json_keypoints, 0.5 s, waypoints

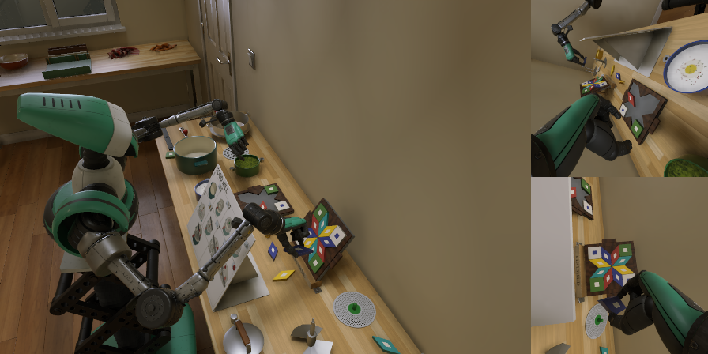R 613 -297 216, 36 -28 -89, 61 79 0, 17, tips 15 25 124, 15 69 125, 6 45 63, -10 43 56, -22 42 51. L 533 307 176, 46 -4 -89, 9 100 0, 28, tips 15 -17 124, 15 -77 125, 6 -44 74, -10 -40 66, -21 -39 60. Base. Camera 372 -1084 1073, 15 79 -59, 98 -19 -2
{"right": {"points": [569.0, -263.3, 322.2, 601.3, -311.7, 215.6, 624.1, -282.0, 215.6], "thumb": [15.4, 24.5, 124.2], "index": [14.9, 68.6, 125.3], "middle": [6.4, 45.3, 62.7], "ring": [-10.1, 43.1, 55.6], "little": [-21.9, 41.8, 50.9]}, "left": {"points": [477.9, 311.6, 282.8, 535.0, 331.1, 176.3, 530.7, 283.0, 176.2], "thumb": [15.1, -16.8, 124.4], "index": [14.7, -76.8, 125.1], "middle": [6.3, -43.5, 74.1], "ring": [-9.9, -40.3, 66.2], "little": [-21.4, -39.1, 59.8]}, "base": [0.0, 0.0, 0.000]}

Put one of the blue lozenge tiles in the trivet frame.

{"right": {"points": [569.1, -262.2, 322.5, 606.0, -304.8, 215.9, 619.6, -287.0, 215.9], "thumb": [15.4, 38.5, 121.2], "index": [17.1, 54.9, 122.1], "middle": [6.5, 44.6, 62.5], "ring": [-10.2, 43.4, 55.3], "little": [-21.3, 41.2, 51.0]}, "left": {"points": [477.9, 312.8, 282.4, 535.0, 331.9, 175.8, 530.7, 284.2, 175.8], "thumb": [15.2, -16.8, 124.4], "middle": [5.8, -43.4, 74.6], "ring": [-9.9, -40.4, 66.5], "little": [-21.5, -39.2, 60.2]}, "base": [-17.1, 98.0, 0.035]}
